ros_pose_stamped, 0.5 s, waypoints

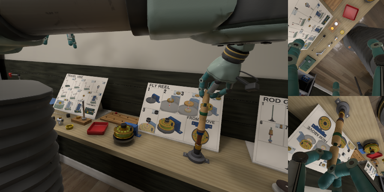R 604 -416 277, 31 39 -87, -66 75 10, 21, tips 0 -18 137, -18 -10 95, -13 11 149. L 373 255 458, 0 0 -100, 0 -100 0, 142, tips 0 82 147, 71 -41 147, -71 -41 147. Base. Camera 102 -532 378, 75 62 -24, 65 -76 5
right_pose: {position: {x: 0.6045, y: -0.4159, z: 0.2768}, orientation: {x: -0.328, y: 0.908, z: 0.135, w: 0.222}}
right_gripper: {position: 0.0210}
right_thumb: {thumb_x: 0.0000, thumb_y: -0.0181, thumb_z: 0.1373}
right_index: {index_x: -0.0181, index_y: -0.0105, index_z: 0.0947}
right_middle: {middle_x: -0.0125, middle_y: 0.0107, middle_z: 0.1486}
left_pose: {position: {x: 0.3730, y: 0.2548, z: 0.4576}, orientation: {x: 1.000, y: 0.001, z: -0.001, w: 0.000}}
left_gripper: {position: 0.1421}
left_thumb: {thumb_x: 0.0000, thumb_y: 0.0820, thumb_z: 0.1466}
left_index: {index_x: 0.0711, index_y: -0.0410, index_z: 0.1465}
left_middle: {middle_x: -0.0711, middle_y: -0.0410, middle_z: 0.1465}
base: {forward: 0.0000, left: 0.0000, turn_left: 0.000}

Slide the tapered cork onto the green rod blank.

right_pose: {position: {x: 0.6038, y: -0.4136, z: 0.2582}, orientation: {x: -0.329, y: 0.908, z: 0.136, w: 0.222}}
right_gripper: {position: 0.0063}
right_thumb: {thumb_x: 0.0000, thumb_y: -0.0097, thumb_z: 0.1334}
right_index: {index_x: -0.0182, index_y: -0.0105, index_z: 0.0947}
right_middle: {middle_x: -0.0113, middle_y: 0.0053, middle_z: 0.1476}
left_pose: {position: {x: 0.3727, y: 0.2554, z: 0.4576}, orientation: {x: 1.000, y: 0.001, z: -0.001, w: 0.001}}
base: {forward: -0.0002, left: 0.0002, turn_left: 0.001}
